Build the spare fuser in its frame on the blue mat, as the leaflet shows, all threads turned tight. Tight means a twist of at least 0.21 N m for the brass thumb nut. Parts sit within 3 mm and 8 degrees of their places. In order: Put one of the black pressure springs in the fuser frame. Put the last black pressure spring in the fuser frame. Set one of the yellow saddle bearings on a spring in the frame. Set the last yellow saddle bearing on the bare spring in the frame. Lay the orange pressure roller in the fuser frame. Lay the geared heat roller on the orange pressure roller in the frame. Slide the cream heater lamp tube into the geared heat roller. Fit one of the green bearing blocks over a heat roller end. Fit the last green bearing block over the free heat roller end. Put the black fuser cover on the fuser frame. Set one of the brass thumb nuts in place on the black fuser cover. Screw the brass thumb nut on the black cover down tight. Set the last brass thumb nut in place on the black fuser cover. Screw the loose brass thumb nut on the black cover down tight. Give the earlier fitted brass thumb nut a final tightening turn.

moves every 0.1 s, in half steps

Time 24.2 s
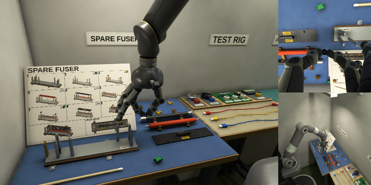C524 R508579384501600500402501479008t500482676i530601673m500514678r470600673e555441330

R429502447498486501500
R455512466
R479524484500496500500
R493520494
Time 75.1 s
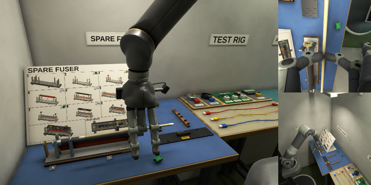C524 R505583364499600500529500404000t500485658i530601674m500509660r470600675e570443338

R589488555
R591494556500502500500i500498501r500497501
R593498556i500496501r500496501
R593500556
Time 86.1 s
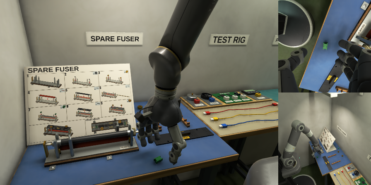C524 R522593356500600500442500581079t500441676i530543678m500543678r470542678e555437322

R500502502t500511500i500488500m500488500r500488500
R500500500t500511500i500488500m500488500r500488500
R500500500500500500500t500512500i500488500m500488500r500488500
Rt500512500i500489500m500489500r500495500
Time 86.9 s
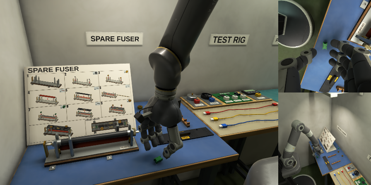C524 R522593356500600500442500581033t500468676i530524678m500524678r470524678e554437322

Rt500503499i500498499m500498499r500497499
Rt500504500i500500499m500500499r500499500
Rt500503500i500499500m500499500r500499500
Rt500506499i500498500m500498500r500498500
Rt500503500i500501500m500501500r500501500
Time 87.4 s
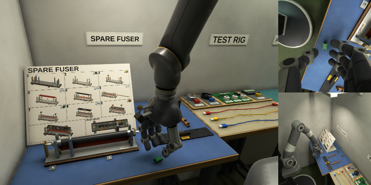C524 R522593356500600500442500581027t500472676i530522678m500522678r470523678e554437322

Rt500503500i500499500m500499500r500499500
Ri500502500m500502500r500501500
R500502500r500501500
R500514502500502500500
R501528502500504500500
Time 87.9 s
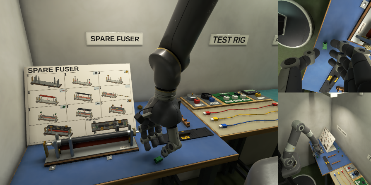C524 R522594356500600500442500582026t500475676i530524678m500524678r470523678e553437323

R501540502
R500544502500502500500t500504500i500496500m500496500r500496500
R500538502t500510500i500489500m500489500r500489500
R500528500t500503500i500499500m500499500r500499500
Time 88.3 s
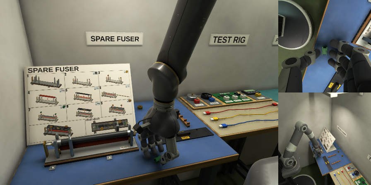C524 R522603356500600500444501583019t500478676i530520678m500520678r470520678e548443328

R500516500t500502500i500498500m500498500r500498500
R500506500r500499500
Rt500504499i500497500m500497500r500496500
Rm500497499r500497499
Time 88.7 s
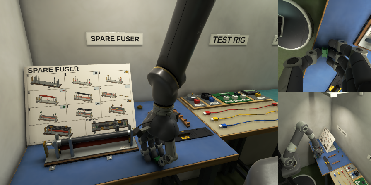C524 R522606356500600500444500583014t500480676i530518678m500518678r470517678e547445330

Rt500505500i500495500m500495500r500496500
Rt500501500i500500499m500499500r500499500
R502496500t500502499i500500499m500498499
R502482500
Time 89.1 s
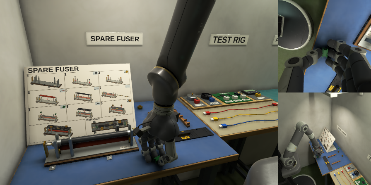C524 R522605356500600500444500583012t500482676i530515677m500518678r470514678e547444329

R498462500t500504499i500498500m500496499r500498499
R488438499500496500500t500503499
R473426500500488500500
R444436500500476500500
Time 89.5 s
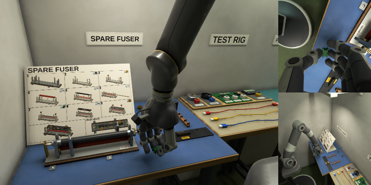C524 R519593356500600500440500580012t500483675i530514677m500518679r470513677e553437322

R417454502500466500500
R396468503499456498500
R384474504498450500500
R380478503500448500500
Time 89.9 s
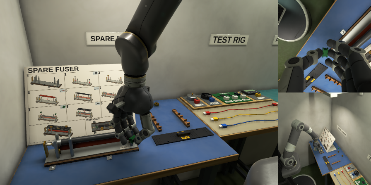C524 R497585357500600500418500557012t500483675i530514677m500518679r470513677e548439321

R380478501500448500500
R378476500500448502500e452534509
R380476503500448502500e450538510
R380478501501448502500e449544514
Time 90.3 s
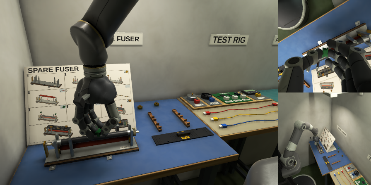C524 R470579357501600499402501520012t500483675i530514677m500518679r470513677e538447324

R380478503501450502500
R388480503500452500500
R399484501500456500500
R419502500501466502500
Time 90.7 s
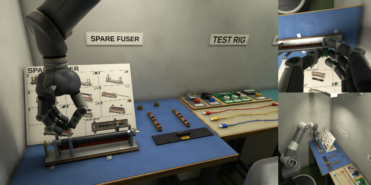C524 R445575358501600499401501483012t500483675i530514677m500518679r470513677e526459327

R444520502501476502500
R471532501501486502500
R489534501
R500520500
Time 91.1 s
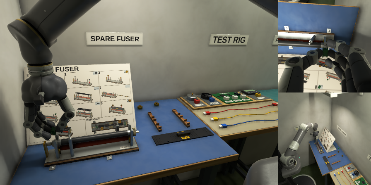C524 R437581358501600500404501471012t500483675i530514677m500518679r470513677e520467328

R502506500
hold
hold
R500502500500502502500
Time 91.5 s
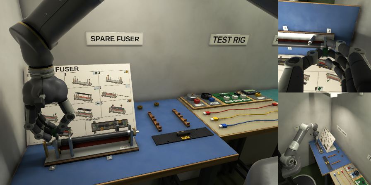C524 R437582358500600500404500472012t500483675i530514677m500518679r470513677e520467328

R502506500501504502500
R502516500501502502500m500495498
R500524500
R502524500
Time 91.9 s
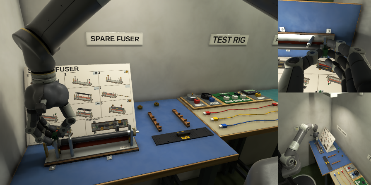C524 R437586358499600501404499473011t500483675i530514677m500517678r470513677e520468329

R502520500
hold
R500502500
R500502500
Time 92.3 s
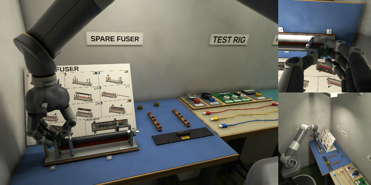C524 R437588358499600501404499473011t500483675i530514677m500518678r470513677e519469329

hold
Rt500501500m500496499
R500500500m500499500
Rt500499500i500501500m500501500r500501500
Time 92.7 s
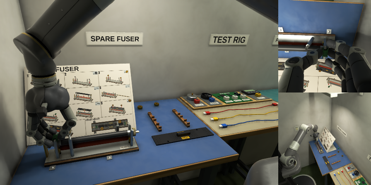C524 R437588358499600501404499473012t500483675i530514677m500518679r470513677e519469329

R500498500t500498500i500503500m500502500r500503500
R502494500t500496500i500504500m500503500r500504500
R501484502t500496500i500505500m500504500r500505500
R503472505502498500500t500496500m500502499r500505500
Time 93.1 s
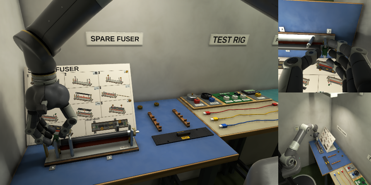C524 R438585358499600501404499473019t500479675i530518677m500522679r470517677e520468329

R510462519506494501500i500503501r500504501
R520460534507490504500t500498500i500503501r500503501
R532472555513486507500
R540492570516480510500r500502500
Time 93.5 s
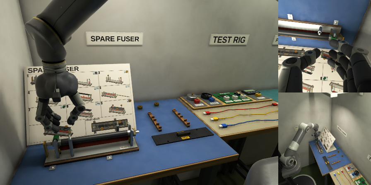C524 R443579368494599509407498464021t500477676i530521678m500522678r470520678e525461329

R542502572516478510500
R537502565514480510500
R526502546510486509500
R517500529507492506500
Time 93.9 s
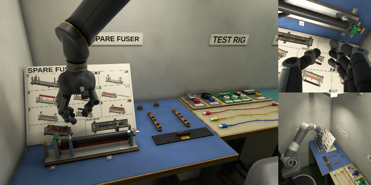C524 R449579380486598516412495452022t500477676i530521678m500522678r470522678e533457333

R509500515506496501500
hold
R498500500500500500500
R500500500
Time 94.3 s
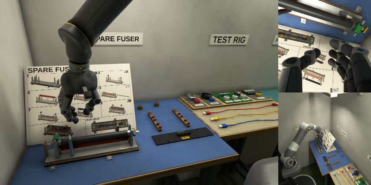C524 R450579382485597518413495450022t500477676i530521678m500522678r470522678e534456333

Rt500499501i500501500m500500501
Rt500490504i500515504m500510504r500514504
Rt500468508i500547505m500532507r500547505
Rt500446504i500577493m500548503r500577494
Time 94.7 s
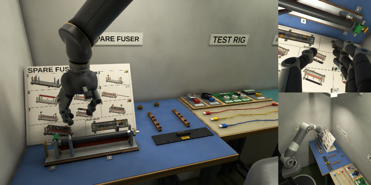C524 R450579382485597518413495450060t500459682i530551684m500542684r470551684e534456333

Rt500445498i500582477m500556496r500582477
Rt500458493i500557475m500540494r500557475
Ri500525486
Rt500488495i500510492m500507497r500511491
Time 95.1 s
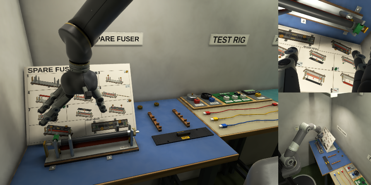C524 R450579382485597518413495450152t500411678i530621661m500590679r470622659e534456333

Ri500505496m500502499
R501500502t500501498m500497499
R511502513503496503500t500511500m500489500
R522504528507490506500t500512500m500489500
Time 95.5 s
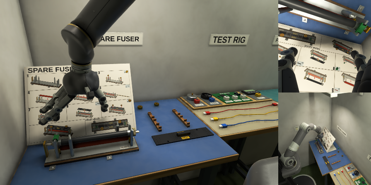C524 R452580384483597519415495448143t500415676i530625657m500582679r470620661e535456334

R539506549510484509500t500511500m500489500
R555508569513480514500t500508499m500489499
R567512585516474518500t500507499m500489499
R574514593517470521500t500505499m500489499
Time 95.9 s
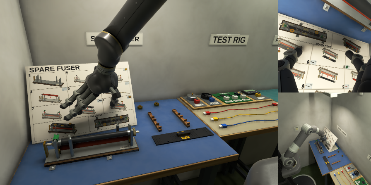C524 R462581397471593524424493436121t500426676i530625657m500570678r470620661e546454340

R569514587516472518500t500505500m500488500
R559512577512476517500t500506500m500487501
R552512571510478517500t500508500m500487501
R548518580510478517500t500503500m500488500
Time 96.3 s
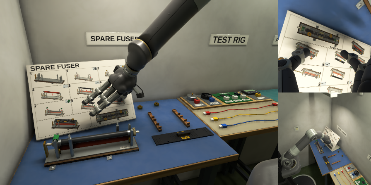C524 R476583413453584527440492420076t500453675i530625657m500553678r470620661e566458353

R548526590508476518500t500495500m500489499
R548528598508478518500t500486502m500488500
R543530601508480518500t500483505m500488500
R532536601506480518500t500482509m500488500
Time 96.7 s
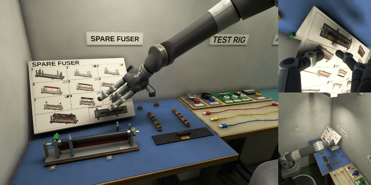C524 R483583427438575523456492410025t500491662i530625657m500539678r470620661e592475366

R532548605502482515500t500483513m500488500
R528558610500482515500t500481515m500488500
R492512508499500498500t500463518m500496500 B500500500
R484512504496500499500t500458519m500493499
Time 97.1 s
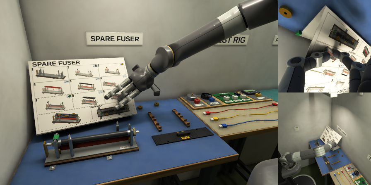C524 R486583430436573524459495409008t500499662i530625657m500531678r470620661e602482368

R485516511t500452517
Rt500447515
R494522523t500441514m500501500
R496522524t500436513
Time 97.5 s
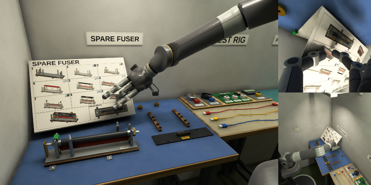C524 R484582428435573522460492409015t500491666i530625657m500530678r470620661e601483368

R500522527t500436512
R502522532
R502522533
hold
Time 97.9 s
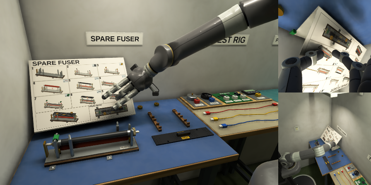C524 R484581426435573522461492408021t500486668i530625657m500531678r470620661e602482368

R502522533
Rt500443508
R502522532
hold
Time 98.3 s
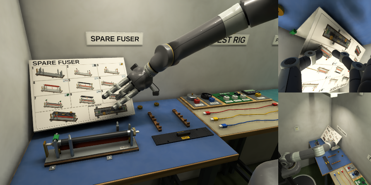C524 R485581426435573522460492408024t500483670i530625657m500531678r470620661e602481367

R500522531
hold
hold
hold
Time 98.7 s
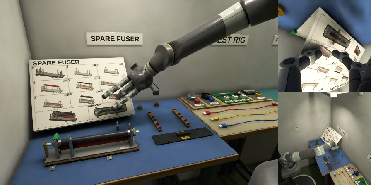C524 R485581426435573522460493409027t500480670i530625657m500531678r470620661e602480367

hold
hold
hold
hold
hold
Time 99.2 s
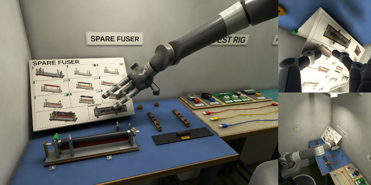C524 R485580426435573523460493409028t500479670i530625657m500531678r470620661e602480367

hold
R500532525t500477508m500498500
R503536519t500490506i500498501m500493499r500503497
R504536516t500496504i500494505m500489497r500499500
R502530509t500484507i500501499m500499500r500503497
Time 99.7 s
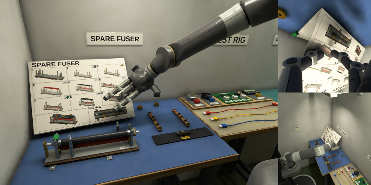C524 R486583426435573523460493409013t500488668i530622659m500525677r470618663e602480367

R502524499t500475509r500507494
R504520493t500469511m500505502r500511490
R509510488t500466510r500509492
R516500485t500465508r500505496
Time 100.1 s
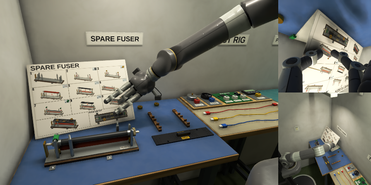C524 R487585422435573522460492408023t500481673i530625657m500527678r470622659e603479366

R523494481t500466507m500501500r500504496
R528494480498500500500t500471504r500501499
R539500493494496500500
R549506508489492501500t500489501
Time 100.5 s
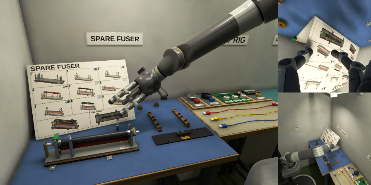C524 R494583418435573521461491408052t500453679i530625657m500528678r470625657e610477364

R563510522486490505500t500497500
R563514528484488506500t500511499
R552516538480484507500t500518498
R533516548478482507500t500518497
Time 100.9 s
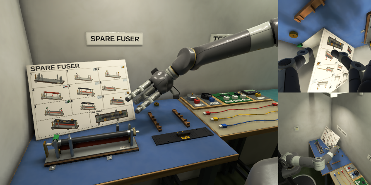C524 R507585425430572506471479407047t500458678i530625657m500528678r470625657e627499365

R510518552477482509500
R490516549477482509500
R485514542482486506500t500503499
R488508530486490505500
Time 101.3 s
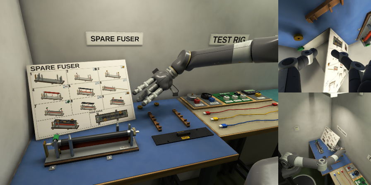C524 R507588435427567485485463409036t500469676i530625657m500528678r470625657e617515371

R494502515493494504500
R497502505
hold
hold
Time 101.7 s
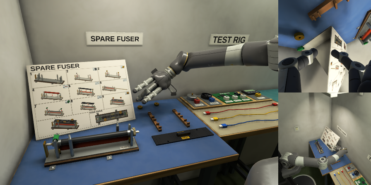C524 R506589437426564481488459409036t500469676i530625657m500528678r470625657e612518372

R484500492t500502500m500497500
R467500484i500499501m500496499r500499501
R454500478t500505499i500494505m500492498r500495504
R452500476t500504500i500500499m500495500r500500499
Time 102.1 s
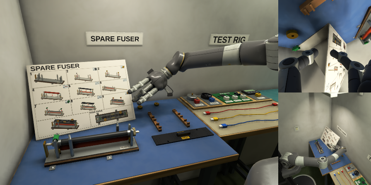C524 R500589434426565481488459409030t500471676i530623658m500524677r470623658e611518373

R456500479t500504500i500502499r500502498
R465500483t500504501m500497501
R482500491t500504500m500496500
R495500497t500504500m500495500
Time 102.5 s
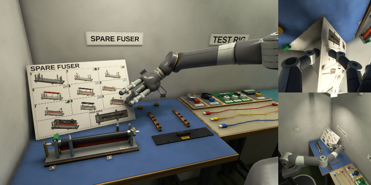C524 R492589430426565481488459409020t500476676i530625657m500520678r470625656e608517374

Rt500505500m500495500
Rt500505500m500495500
Rt500505500m500495500
Rt500505500m500495500
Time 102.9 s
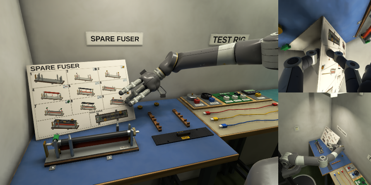C524 R492589430426565481488459409010t500481676i530625657m500514678r470625656e608517374

Rt500505500m500495500
Rt500505500m500500499
R500500500t500501500m500497499
Rt500503499i500497503m500492497r500496503
Rt500503498i500493506m500490496r500493506
